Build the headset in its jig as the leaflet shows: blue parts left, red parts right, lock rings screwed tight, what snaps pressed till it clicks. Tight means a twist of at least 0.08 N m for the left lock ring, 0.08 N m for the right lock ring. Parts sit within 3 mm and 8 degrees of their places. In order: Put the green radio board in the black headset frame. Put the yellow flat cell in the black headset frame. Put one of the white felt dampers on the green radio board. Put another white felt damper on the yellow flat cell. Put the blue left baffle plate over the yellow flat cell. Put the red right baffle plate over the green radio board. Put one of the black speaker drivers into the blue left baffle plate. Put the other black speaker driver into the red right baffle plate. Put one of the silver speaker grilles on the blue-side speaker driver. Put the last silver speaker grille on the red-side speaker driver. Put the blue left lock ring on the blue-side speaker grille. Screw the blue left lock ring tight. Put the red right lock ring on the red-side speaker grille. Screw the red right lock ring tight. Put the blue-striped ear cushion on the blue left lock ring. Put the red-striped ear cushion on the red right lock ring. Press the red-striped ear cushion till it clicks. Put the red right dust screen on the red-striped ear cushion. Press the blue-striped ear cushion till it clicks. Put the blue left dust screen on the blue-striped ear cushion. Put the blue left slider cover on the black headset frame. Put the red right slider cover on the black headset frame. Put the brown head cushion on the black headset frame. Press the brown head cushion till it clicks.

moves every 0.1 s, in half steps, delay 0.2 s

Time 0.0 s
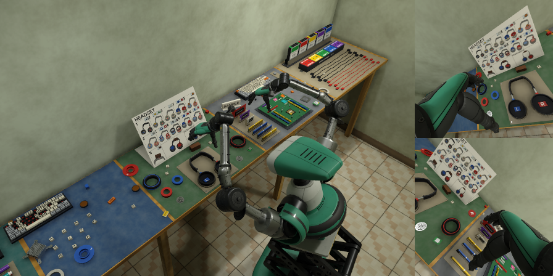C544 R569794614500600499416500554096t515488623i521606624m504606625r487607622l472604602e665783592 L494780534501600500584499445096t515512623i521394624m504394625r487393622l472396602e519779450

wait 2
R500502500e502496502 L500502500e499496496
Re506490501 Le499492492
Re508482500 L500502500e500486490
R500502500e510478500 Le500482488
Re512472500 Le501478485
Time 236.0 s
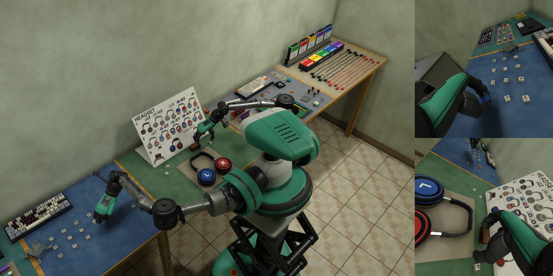C544 R494835589500600500404500472062t515508624i524585626m506585626r490541566l478539559e601787607 L375839471478598502536507593012t515467624i524440626m506439625r490457556l478459551e455780436

R503500518500506502500t500504500i500499499m500497499 L512498510500510500500
R509498535501512504500t500510500i500493499m500491499 L528498517500524500500
R518496562501522506500t500513500i500489500m500488500 L549498531500546500500
R531496586501532508500t500512500i500488500m500488500 L568496546500564500500t500491498i499506498m500505498
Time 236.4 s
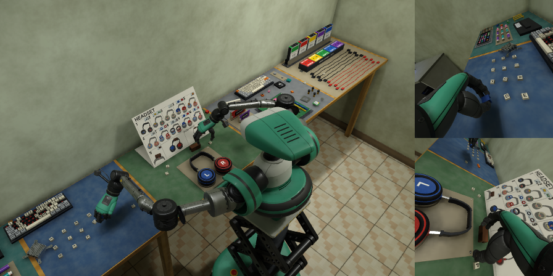C544 R495835593499600500403499476055t515512624i524583625m506582625r490541566l478539559e602787607 L377839473478598503543507590012t515467624i524440626m506439625r490457556l478459551e456781433

R543498600504540509500t500499500i500499500m501500500 L580496556500574500500
R552500604506544509500t500504500i500498500m500498500r500500499l501500499e566494496 L585498561500578500500
R556500603506544509500t500499500i500498500m500498500r500499500l501500500e568494493 L585498561500580500500
R556498603506546511500t500504500i500496500m500495500e561496490 L585500561502580500500
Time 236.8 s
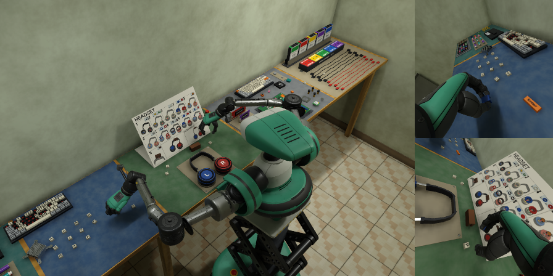C544 R502835612493600503400493502040t515519624i524575625m507574625r490541566l478539559e614787607 L392839485482598512581507558012t514467625i523441625m506440625r490457556l478459551e464785419

R556500603508546509500t500504500i500495500m500496500r500500501 L583502562502580500500
R554498602508546509500t500503500i500499500m500499500 L583498564502580500500
R546504601507542507500t500507499i500497500m500497499r500501498l500500499 L583500562500580500500e529520472
R532504602509538506500t500499500i500500501m500499500r499500500l500499500 L583500562500580500500e523518479
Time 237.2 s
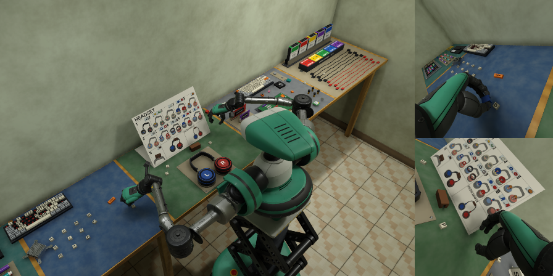C544 R514835634489599511407486533030t515524624i524570625m506569625r490540566l479539559e625787605 L410839498492598520600507506012t514467625i523441625m506440625r490457556l478459551e471789410

R503508603507530505500t500503500i500498500m500498500r500500499 L581500564502582498500e514512487
R477510602505522503500t500498501i500499500m500501501r500500501l500500501 L581500564502582498500
R458516602504516501500e419504515 L579502564502580500500
R449516597504514501500t500499500m500501500 L579502564500580500500
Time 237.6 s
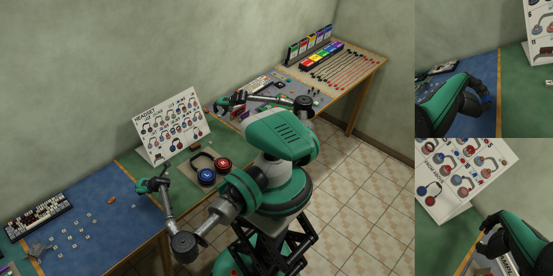C544 R516837655489598517417481552027t515526624i524568626m506568625r490540565l479539559e622788606 L428838511504598521586507450012t514467625i523441625m506440625r490457556l478459551e474791407

R454512582504510501500 L581500564500580498500
R466512557504506501500 L581500564500580498500
R482504532 L582500566502580498500
L584500566502580498500
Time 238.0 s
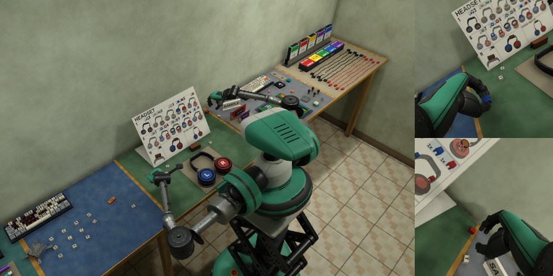C544 R507840672489597520421480558028t515525624i524568625m506568625r490540566l479539560e606790607 L445839524515598515546507411012t514467625i523441625m506440625r490457556l478459551e469788413

L584500566500580498500
R500500498500500500500 L584500568500580498500e446462600
L584500568500580498500
L582498566500580500500
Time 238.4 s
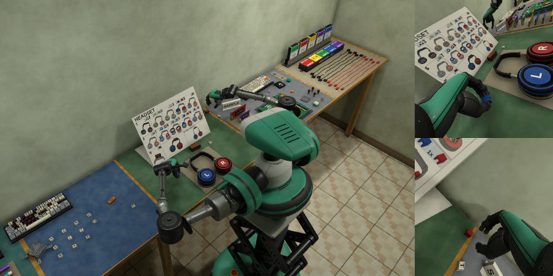C544 R506840674489597521421479558028t515525624i524568625m506568625r490540566l479539560e604790607 L463839537522597504490507401012t514467625i523441625m506440625r490457556l478459551e458782429

L583500564500578500500
L577500561500572498500
L560500546500554498500e492496595
L538498529502536500500t502490497
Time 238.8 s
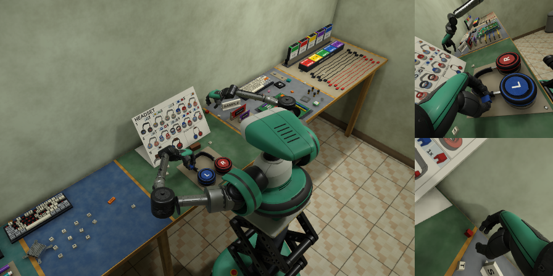C544 R506840674489597521421479558028t515525624i524568625m506568625r490540566l479539560e604790607 L479839550521597492440506420012t514467625i523441625m506440625r490457556l478459551e451779454

L519498513
hold
L500500498500500500500
hold
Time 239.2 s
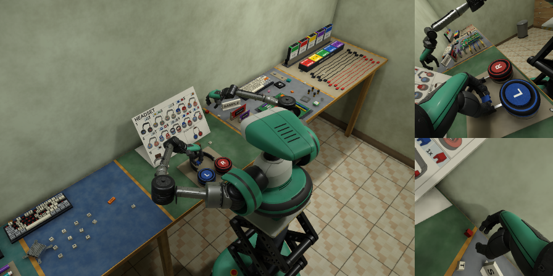C544 R506840674489597521421479558028t515525624i524568625m506568625r490540566l479539560e604790607 L485839554520597489428507431012t515467625i523441625m506440625r490457556l478459551e451778463

hold
R492506501500504500500 L502502491498500500500
R484514503500508500500 L505508481496498501500
R474522505500512500500 L504518477496498501500
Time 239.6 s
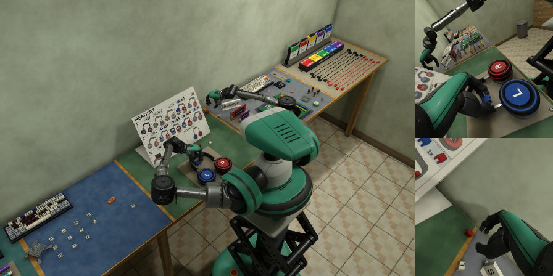C544 R506840674489597521422479559028t515525624i524568625m506568625r490540566l479539560e603790607 L485839553520597488427507432012t515467625i523441625m506440625r490457556l478459551e451779463

R471528510500516500500 L505524481496498501500
R469532508502516500500 L504524489
R475532507502514500500 L503518495
R485530505 L502510498
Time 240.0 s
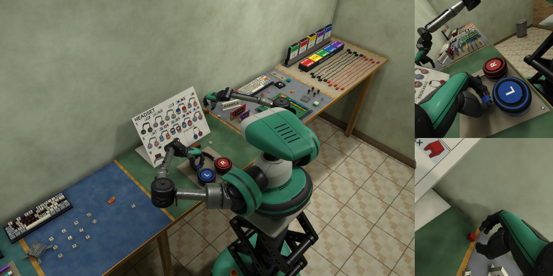C544 R500846675492597521428479566028t515525624i524568625m506568625r490540566l479539560e595793606 L485843549519597486428504430012t515467625i523441625m506440625r490457556l478459551e451780460

R494526503500504500500
R498520500
R500514500
R500508500
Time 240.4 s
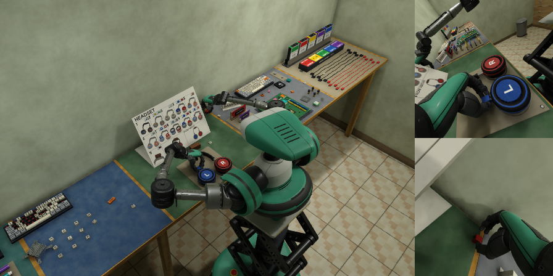C544 R498852676493597522431480569028t515525624i524568625m506568625r490540566l479539560e590795605 L486844549519597486428504430012t515467625i523441625m506440625r490457556l478459551e451780460

hold
hold
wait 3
R500498498
hold
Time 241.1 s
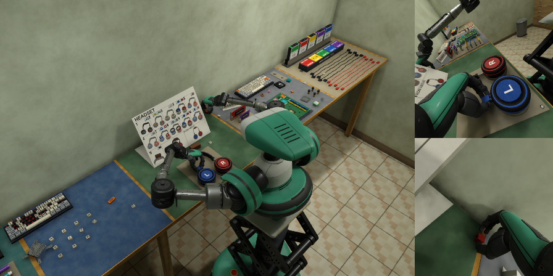C544 R498853676493597522431479569028t515525624i524568625m506568625r490540566l479539560e590796605 L486844549519597486428504430012t515467625i523441625m506440625r490457556l478459551e451780460

hold
hold
L502500500498500502500
L504504499497498505500
L504506499495496505500
